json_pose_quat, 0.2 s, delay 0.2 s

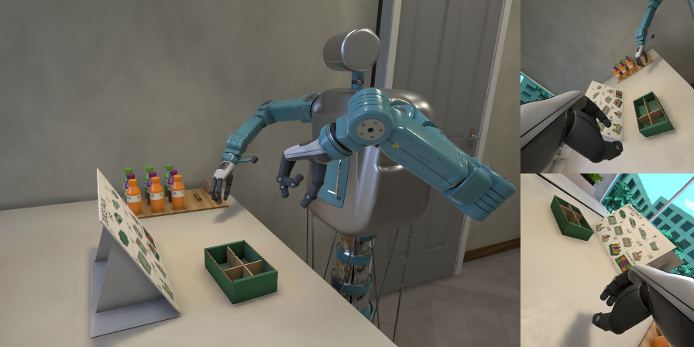R 406 -281 940, 7 7 -100, 78 62 9, 25, tips 15 27 125, 21 66 125, 4 67 125. L 431 377 1170, 10 -17 -98, -49 85 -20, 17, tips 15 -24 124, 15 -70 125, 6 -43 74. Base. Camera 738 991 1408, -34 -90 -27, -94 35 2
{"right": {"position": [0.406, -0.281, 0.940], "rotation": [0.017, 0.434, 0.900, 0.045], "gripper": 0.025, "thumb": [0.015, 0.027, 0.125], "index": [0.021, 0.066, 0.125], "middle": [0.004, 0.067, 0.125]}, "left": {"position": [0.431, 0.377, 1.170], "rotation": [0.026, -0.258, 0.961, -0.097], "gripper": 0.017, "thumb": [0.015, -0.024, 0.124], "index": [0.015, -0.070, 0.125], "middle": [0.006, -0.043, 0.074]}, "base": [0.000, 0.000, 0.000]}

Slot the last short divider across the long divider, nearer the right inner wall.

{"right": {"position": [0.400, -0.388, 0.942], "rotation": [0.021, 0.532, 0.845, 0.038], "thumb": [0.015, 0.026, 0.125], "middle": [0.004, 0.066, 0.125]}, "left": {"rotation": [0.026, -0.258, 0.961, -0.096], "middle": [0.006, -0.044, 0.074]}}
